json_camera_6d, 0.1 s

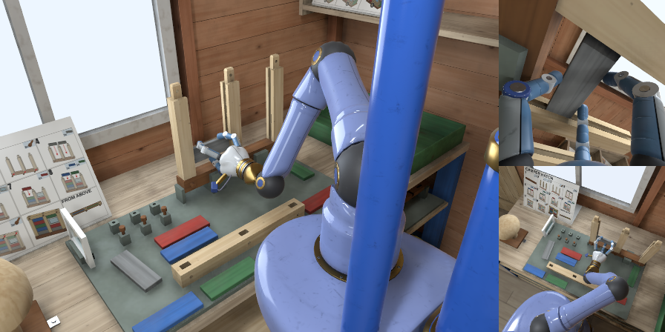R -108 -53 1212, -63 -39 67, -4 -85 -53, 63, tips 0 -39 147, 33 22 147, -34 21 147. Base. Camera 1519, -3 -85 -53
{"arm": {"position": [-0.108, -0.053, 1.212], "rotation": [-0.772, 0.363, -0.521, -0.038, -0.846, -0.532], "gripper": 0.063, "thumb": [0.000, -0.039, 0.147], "index": [0.033, 0.022, 0.147], "middle": [-0.034, 0.021, 0.147]}, "base": [0.000, 0.000, 0.000]}

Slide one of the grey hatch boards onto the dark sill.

{"arm": {"position": [-0.107, -0.052, 1.211], "rotation": [-0.772, 0.363, -0.522, -0.039, -0.846, -0.531], "gripper": 0.065, "thumb": [0.000, -0.039, 0.146], "index": [0.035, 0.023, 0.147], "middle": [-0.036, 0.022, 0.147]}, "base": [0.000, 0.000, 0.000]}
